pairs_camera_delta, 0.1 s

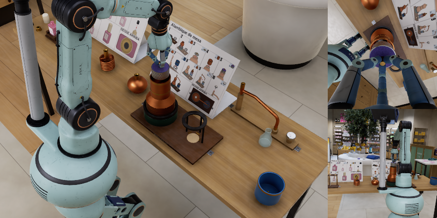R -15 -188 1520, 1 68 74, 96 19 -18, 8, tips 0 -11 146, 10 6 146, -12 7 146. Base. Camera 1307, 0 -68 -73

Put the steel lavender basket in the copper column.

position x=+0 y=+1 z=+1 grip=-8 thumb thumb_x=+0 thumb_y=+16 thumb_z=-9 index index_x=-19 index_y=-11 index_z=-13 middle middle_x=+19 middle_y=-11 middle_z=-13
